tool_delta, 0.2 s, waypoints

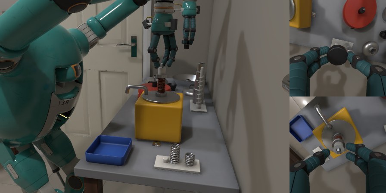R 56 119 727, 0 100 -1, 65 1 76, 32, tips 0 -25 145, 12 25 146, -12 25 146. L 175 65 963, 0 100 0, -1 0 100, 34, tips 0 26 145, 12 -25 146, -12 -25 146. Camera 368, 0 31 95, 100 -1 0

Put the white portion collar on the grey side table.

R500500513500500500501t500499500i500500500m500500500 L500500499500500500485t500477491i500518495m500518495
